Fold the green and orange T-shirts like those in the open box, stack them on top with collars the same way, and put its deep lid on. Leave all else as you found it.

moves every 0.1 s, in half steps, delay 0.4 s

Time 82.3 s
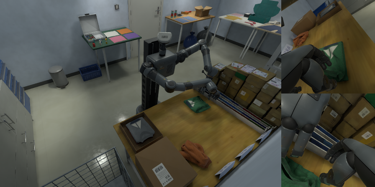C543 R671749500499600500588501547038t517519623i526574624m506574624r485574621e562701487 L655748528500600500562500579037t517480624i526426624m506426625r485426621e663668627

R487492487500496500500 L489492497500480500500
R488496489 L492496498500484500500
R492498491500498500500 L493498500500488500500
R496500493 L496500500500492500500
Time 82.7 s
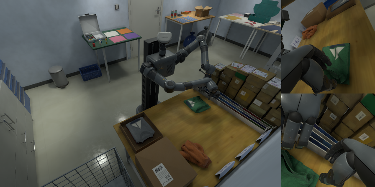C543 R668745496499600500586501550038t517519623i526574624m506574624r485574621e560700485 L653744528500600500545500589037t517480624i526426624m506426625r485426621e658657628

hold
hold
hold
R500498500
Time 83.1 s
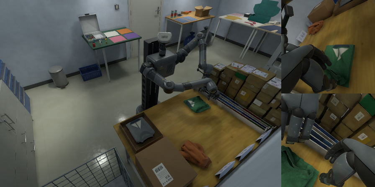C543 R666743494499600500585501552038t517519623i526574624m506574624r485574621e558700483 L651743528499600501533500594037t517480624i526426624m506426625r485426621e654651627

R496498498 L498498497 B500500502
R495500496 B500500504
R497500495500502500500 L498500497499502498500 B500500506
R497500495 L498502497 B500500509
R493500493500502500500 L496500493500502500500 B500500511
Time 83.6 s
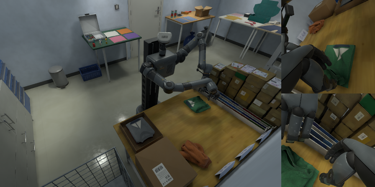C543 R666743493499600500585501552038t517519623i526574624m506574624r485574621e558700483 L650743528499600501532500595037t517480624i526426624m506426625r485426621e654651627

R491500489500502500500e489494490 L494500490 B500500512
R489500486500504500500 L492500486500504500500e520530502 B500500513
R486500481500504500500 L489500483500506500500e527544505 B500500514
R483500477500504500500 L490500480500506500500e528552506 B500500516
